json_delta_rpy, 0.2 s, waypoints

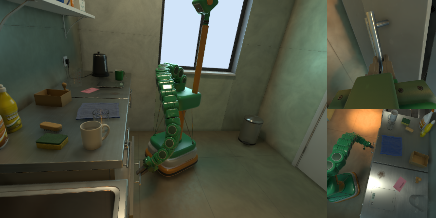R 650 408 30, 63 -34 -69, 61 -33 72, 12. Camera 1096 1156 861, -57 -72 -39, -80 59 8

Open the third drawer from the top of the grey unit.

{"arm": {"position": {"x": -71.7, "y": 39.6, "z": 0.7}, "rotation": {"roll": 0.4, "pitch": 0.1, "yaw": -0.5}, "grip": 0.00}}
